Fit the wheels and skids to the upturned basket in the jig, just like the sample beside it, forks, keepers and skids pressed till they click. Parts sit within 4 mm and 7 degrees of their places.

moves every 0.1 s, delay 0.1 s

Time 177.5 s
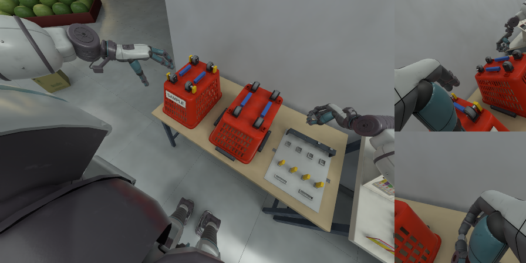C561 R647649353458588524555503583003t524540633i527571636m509556579e652586203 L454600378540591514415542469119t521514652i530370654m506370654e334533287

R452472516488498488500
R450475516488498487500
R448476515488497487500e493496550
R447479514488497487500e491494554
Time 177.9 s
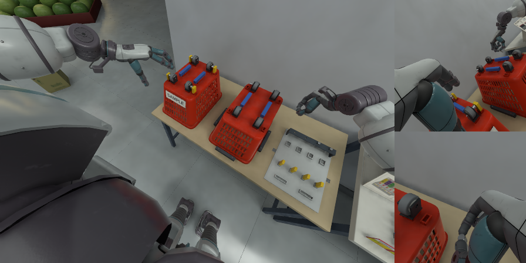C561 R628638358475596509554507584003t524540633i527571636m509556579e651585218 L454600378540591514415542469119t521514652i530370654m506370654e334533287

R447480515488498487500e487494559
R446482515487498487500e481494563
R445483514487498487500e477492565
R444484514487497487500e472491565
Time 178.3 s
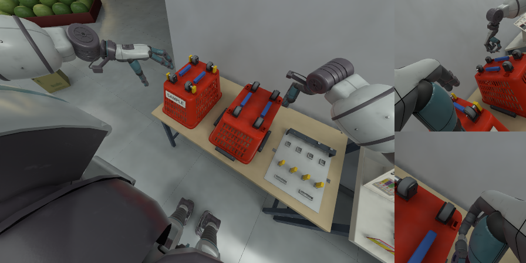C561 R607629363493599492554510584003t524540633i527571636m509556579e646583240 L454600378540591514415542469119t521514652i530370654m506370654e334533286

R443488513487497487500e467491566
R443488513487498487500e463489565
R443491512487498487500e458488563
R441493511487498488500e456480562
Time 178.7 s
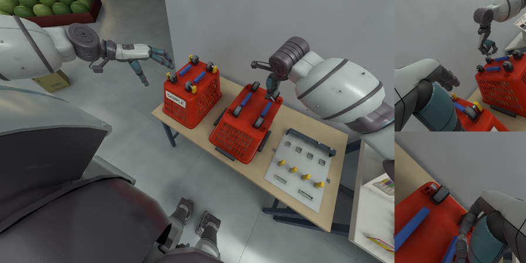C561 R585623368512596476554514583003t524540633i527571636m509556579e633579266 L454600378540591514415542468119t521514652i530370654m506370654e334533286

R441495510487498488500e455463561
R441499508487497487500e452452559
R442501506488497487500e447450555
R444507502490498489500e445456547
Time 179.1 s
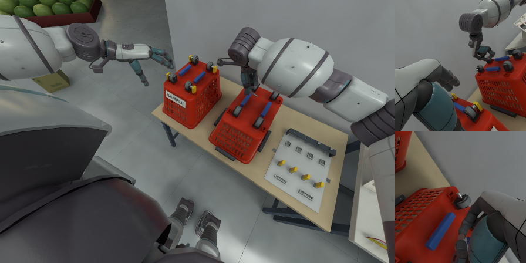C561 R562621371530587461554518582003t524540633i527571636m509556579e615565291 L454600378540591514415542469119t521514652i530370654m506370654e334533286

R449511499492499492500e446462538
R458516496494499495500e455470528
R468521492496499497500e465479519
R480523489e479488511
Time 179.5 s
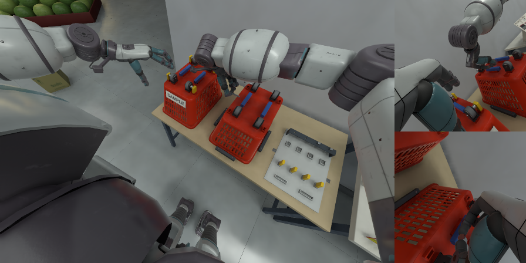C561 R542625370542576451555521581003t524540633i527571636m509556579e593549308 L454600378540591514415542468119t521514652i530370654m506370654e334533286

R489519489500500500500e490497504
R495517490e498506500
R498514491t501505498i501495497m500500499e501508499
R500507496t501503499i500497498m501500500
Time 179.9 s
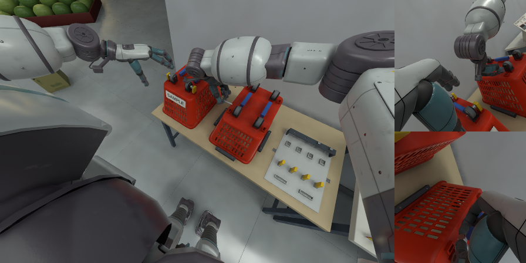C561 R535634366544575450555521580003t524540633i527571636m509556579e587548311 L454600378540591514415542469119t521514652i530370654m506370654e334533286

R500503499m500500502
Rm500499503
Rm499499503
R500500499m500499503
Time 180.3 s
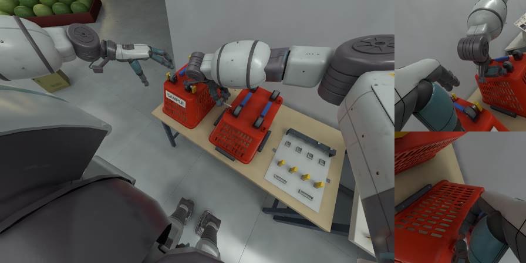C561 R535636365543575450555522580003t525540633i527571636m509555581e587549311 L454600378540591514415542469119t521514652i530370654m506370654e334533286

R503501497500501500500
R507502496
R509503495500501500500
R508502495501501500500
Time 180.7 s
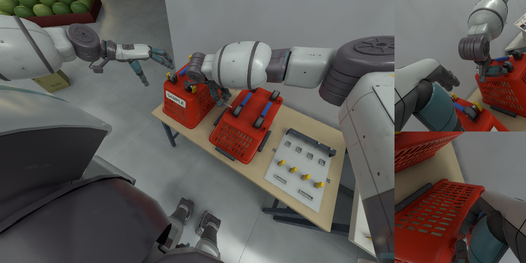C561 R537636364543575450556522580003t525540633i527571635m509554583e588549310 L454600378540591514415542469119t521514652i530370654m506370654e334533286

R506501496
R504500497
R504501498
R504501498
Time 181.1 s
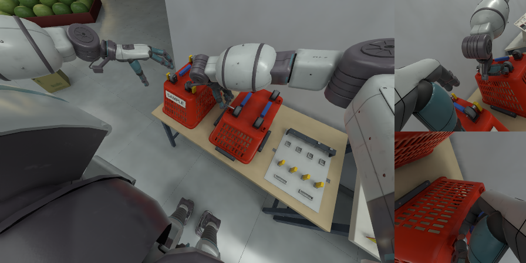C561 R539637362543576450557521580003t525540633i527571635m509554584e591549309 L454600378540591514415542469119t521514652i530370654m506370654e334533286

hold
R501500499
hold
hold
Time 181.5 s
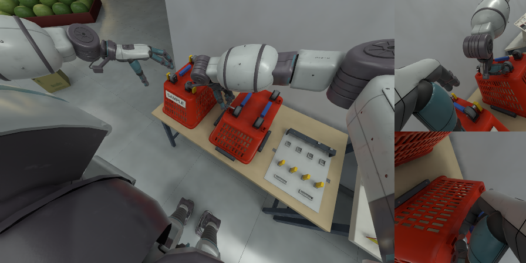C561 R540637362543575450557521580003t525540633i527571635m509554584e592549308 L454600378540591514415542469119t521514652i530370654m506370654e334533286

R502500499
R504500498
R506500496
R507499495
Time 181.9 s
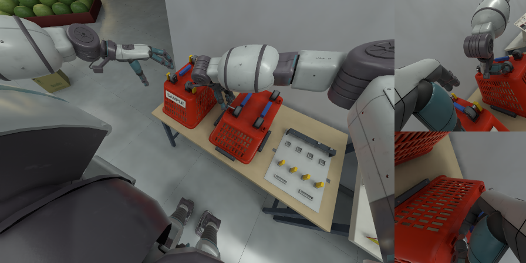C561 R541637361543575450557521580003t525540633i527571635m509554584e593549308 L454600378540591514415542469119t521514652i530370654m506370654e334533286

R508499494
R508499493
R508500494e507496497
R507500495
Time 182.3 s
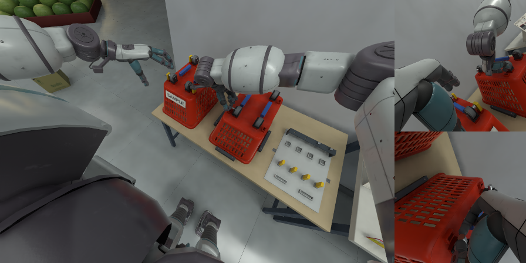C561 R544637358543575450557521580003t525540633i527571635m509554584e597549306 L454600378540591514415542469119t521514652i530370654m506370654e334533286

R504500497
R503501498
hold
hold
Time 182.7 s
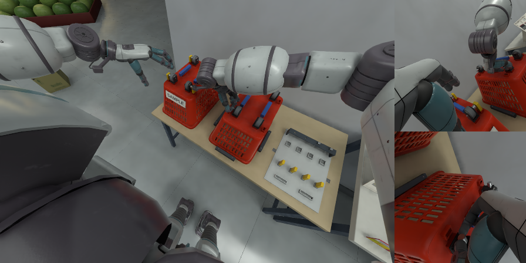C561 R546637357543575450557521580003t525540633i527571635m509554584e598548305 L454600378540591514415542469119t521514652i530370654m506370654e334533286

R500500500
hold
hold
Rt500502499i500498499
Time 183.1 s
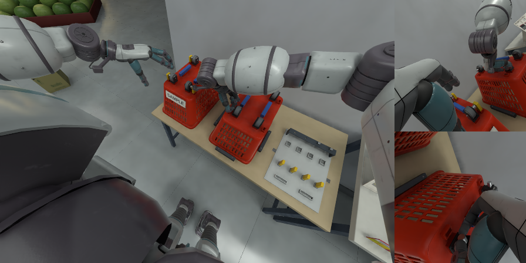C561 R546637357543575450557521580003t525540633i527571635m509554584e599548305 L454600378540591514415542469119t521514652i530370654m506370654e334533286

Rt500501500i500499500
R499500500t500499500i500501500
hold
Rt500499500
Rt500499500i500501500
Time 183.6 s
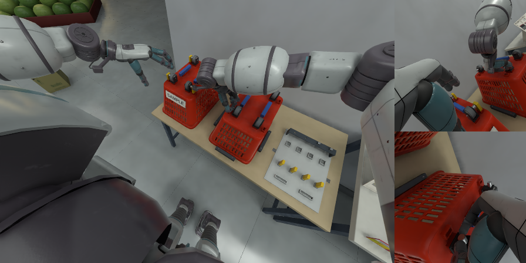C561 R546637357543575450557521580005t525538633i527573636m509554584e598548305 L454600378540591514415542469119t521514652i530370654m506370654e334533286

Rt500497500i499503500
Rt500493500i499509500m500500503
Rt500492500i499511499m500500506
Rt499496500m500500507
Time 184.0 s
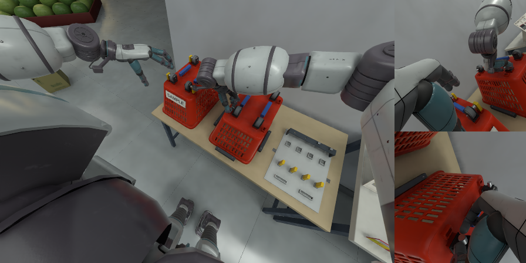C561 R546637357543575450557521580013t525533633i526579636m509554585e598548305 L454600378540591514415542469119t521514652i530370654m506370654e334533286

R500500501t500501500i500502500
R496498504t500503500m499500503
R490494507
R484490512
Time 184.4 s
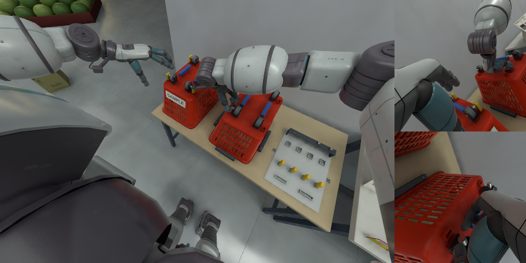C561 R545636358542575450557521580015t524533633i526583635m508554592e598548306 L454600378540591514415542469119t521514652i530370654m506370654e334533286

R481485517m500500501e478483512
R489477521e480469511
R503469522e491468504
R525471514501500500500e513475494
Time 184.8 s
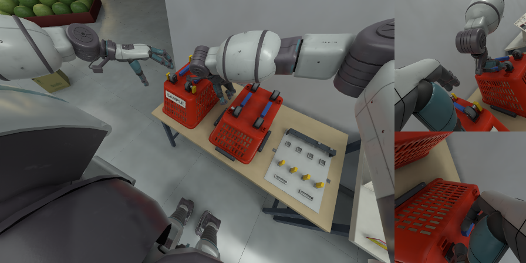C561 R540628365543575450557521580015t525533633i526583635m508554593e590541310 L454600378540591514415542469119t521514652i530370654m506370654e334533286

R543476506502500500500e530480485
R554483498502500500500e539484479
R557486496503500500500e540484476
R556492493e540488475
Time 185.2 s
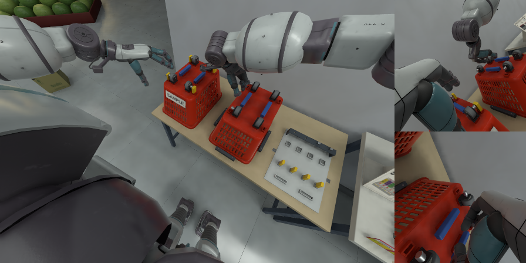C561 R557619368543576452557519580015t525533633i526583635m508554593e599532305 L454600378540591514415542469119t521514652i530370654m506370654e334533286

R554494492502501499500e538491474
R554495491502501499500e536492472
R555497491502500499500e535492470
R556502489502500499500e534495470
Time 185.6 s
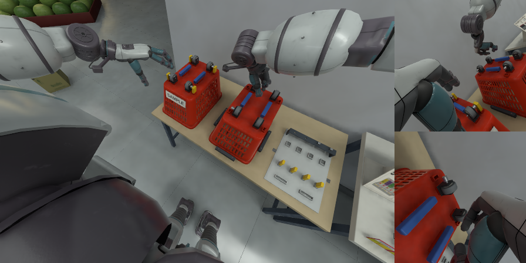C561 R581617364543577454558516580015t525533633i526583635m508554593e616528294 L454600378540591514415542469119t521514652i530370654m506370654e334533286

R556504489e532498469
R555504489502500500500e531498468
R554505489503500500500e530501467
R553510487502501499500e530510466
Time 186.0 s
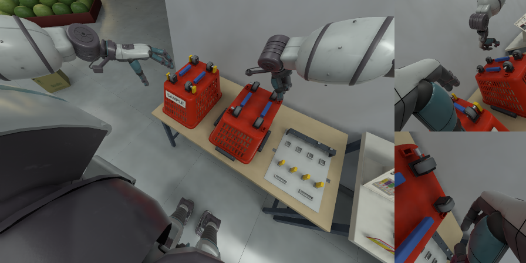C561 R604618360544579456558513581015t525533633i526583635m508554593e629526281 L454600378540591514415542469119t521514652i530370654m506370654e334533286

R554510487502501499500e527510466
R554512487503500499500e524507467
R553515486e522506469
R551518486502500499500e519508471
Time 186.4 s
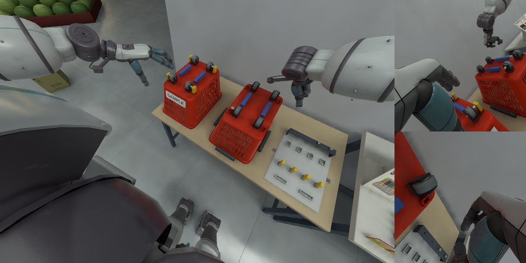C561 R627623354544579458558510581015t525533633i526583635m508554593e641529267 L454600378540591514415542469119t521514652i530370654m506370654e334533286

R550518487503500499500e517508471
R549521487e515509473
R549525487502500500500e514512475
R547528486503500499500e512514477
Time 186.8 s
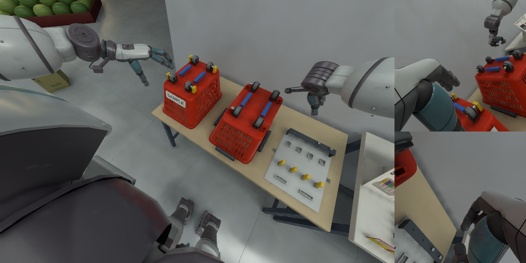C561 R648632349545580460559508581015t525533633i526583635m508554593e648533255 L454600378540591514415542469119t521514652i530370654m506370654e334533286

R546529487e510515479
R543533487503500499500e508516482
R540538487503500500500e506519485
R537540488503500500500e505520488
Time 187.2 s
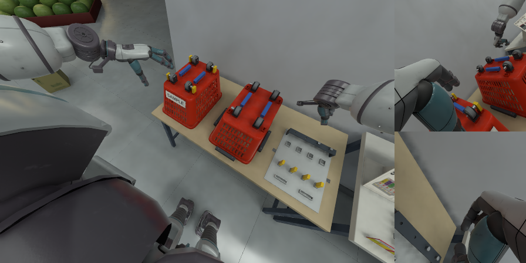C561 R666645343545581462559505581015t525533633i526583635m508554593e652539247 L454600378540591514415542468119t521514652i530370654m506370654e334533286

R534540489503500499500e503521491
R530545488e501524494
R527545490502500499500e499524497
R521543492e497523500
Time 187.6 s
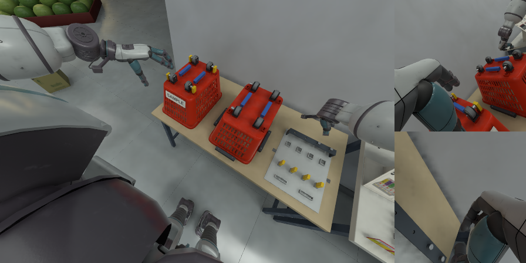C561 R680662338545582464559502580015t525533633i526583635m508554593e653548243 L454600378540591514415542469119t521514652i530370654m506370654e334533286

R515541493502499500500e496523502
R511534495e496519502
R508529496e496517503
R505525497e496515504
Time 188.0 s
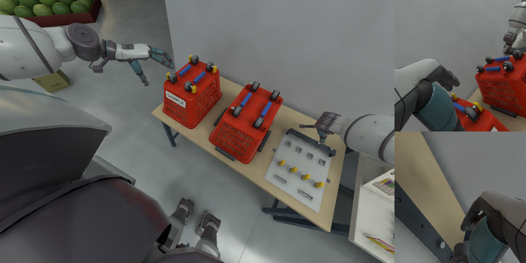C561 R687678336545582466559501581015t525533633i526583635m508554593e652557244 L454600378540591514415542469119t521514652i530370654m506370654e334533286

R504520498e496512503
R502511499
R500505499
hold
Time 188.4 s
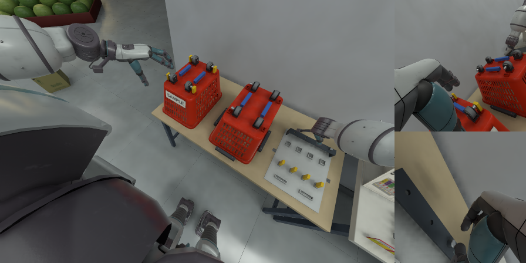C561 R688685335546582466559501581015t525533633i526583635m508554593e650562246 L454600378540591514415542469119t521514652i530370654m506370654e334533286

hold
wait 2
R501502499
R503505497
R505509496500501499500e500511495
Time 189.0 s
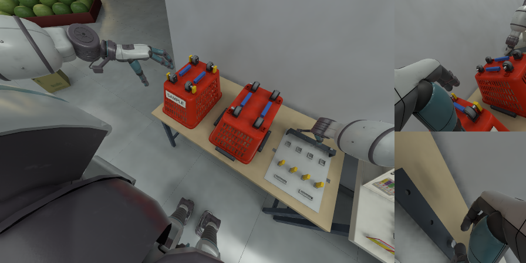C561 R689685335546582466559500581015t525533633i526583635m508554593e650562246 L454600378540591514415542469119t521514652i530370654m506370654e334533286

R506511495e500516492
R506513494e499515493
R506511496501500499500e498509497
R504510497
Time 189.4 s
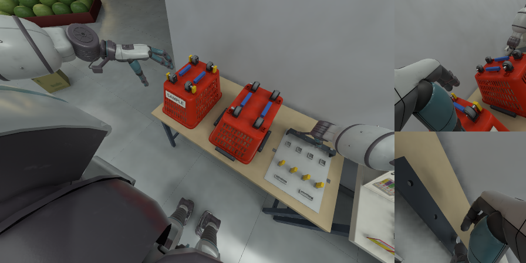C561 R691689333546582466560500580015t525533633i526583635m508554593e650567243 L454600378540591514415542469119t521514652i530370654m506370654e334533286

R502508498
R502503499
hold
hold
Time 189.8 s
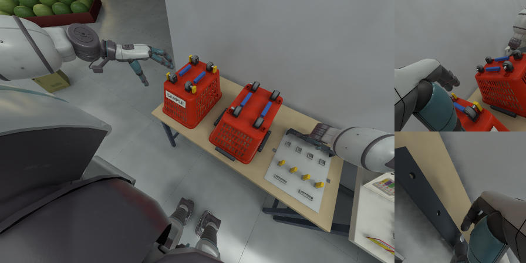C561 R692692332547582466560499580015t525533633i526583635m508554593e649569243 L454600378540591514415542469119t521514652i530370654m506370654e334533286

R500500500
Rt500501500i500498500
Rt499504500i500495500
R500501500
Rt500504500i501495500
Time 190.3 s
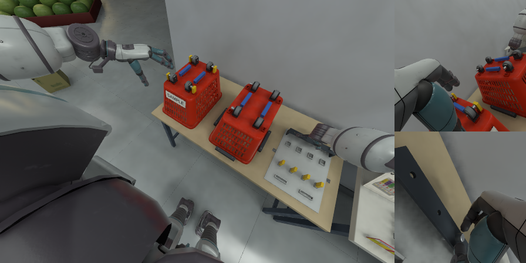C561 R692693332547582466560499580012t524535633i526581635m508554593e649570243 L454600378540591514415542469119t521514652i530370654m506370654e334533286

R500501500i500495500
Ri500495500
Rt500502500i500495500
Rt500503500i501495500
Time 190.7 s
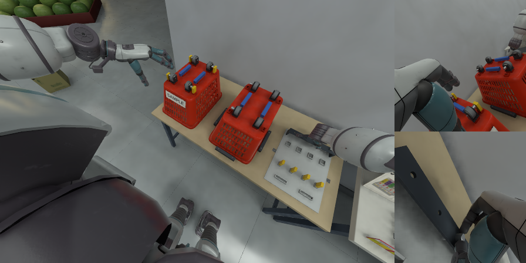C561 R692693332547582466560499580005t524539633i527575635m508554593e649570244 L454600378540591514415542469119t521514652i530370654m506370654e334533286

Rt500499500i500499500
Rt500501499i500499499m500500499
Rt501504498i501497498m500500496
R500499500t501505497i501495497
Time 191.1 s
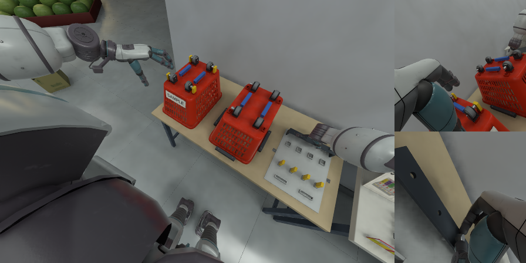C561 R692693332547582466560499580004t524539634i527573636m508554593e649570244 L454600378540591514415542469119t521514652i530370654m506370654e334533286

R500493500t501504498i501496498m500500496
R500485500t500502499i500497499m500500496
R500475500t499500500i500499500m500500496
R499468500500500501500m500500496e508479490
